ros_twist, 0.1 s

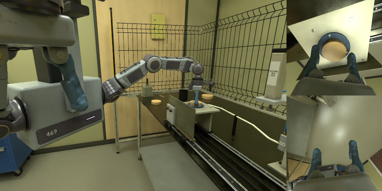R 450 -239 1241, 0 0 -100, 0 -100 0, 72. L 377 568 1046, 0 0 -100, 34 -94 0, 72. Base. Camera 621 -296 1294, -56 79 -25, 82 58 -1

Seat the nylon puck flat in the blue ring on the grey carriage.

right_twist: {linear: {x: 0.000, y: 0.000, z: 0.000}, angular: {x: 0.00, y: 0.00, z: 0.00}}
right_gripper: {position: 0.072}
left_twist: {linear: {x: -0.009, y: -0.019, z: 0.179}, angular: {x: 0.00, y: 0.00, z: 0.00}}
left_gripper: {position: 0.072}
cmd_vel: {linear: {x: 0.000, y: 0.000}, angular: {z: 0.00}}
